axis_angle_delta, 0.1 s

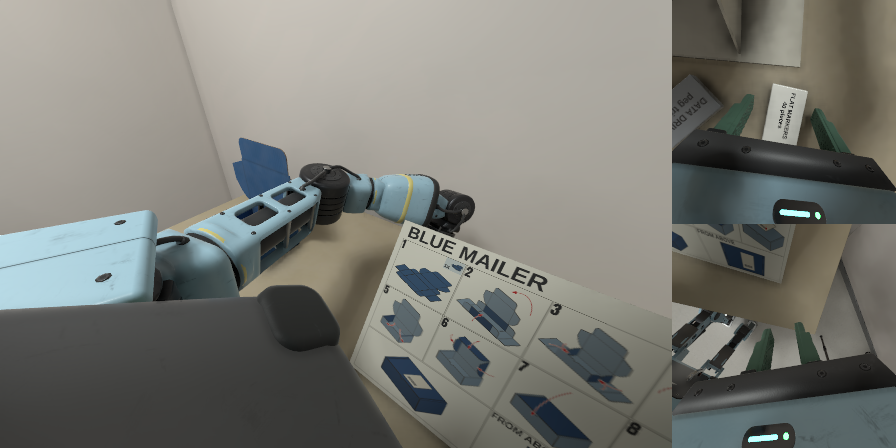R 366 -214 266, 24 9 -97, 74 -66 12, 31. L 550 299 24, -44 -9 -89, -21 98 0, 80. Base. Head 59 36. Camera 180 75 483, 42 69 -59, 86 -52 0

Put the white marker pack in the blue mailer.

right position: 0.0 0.0 0.0
left position: -0.2 -0.1 -0.6
base: 0.0 0.0 0.0
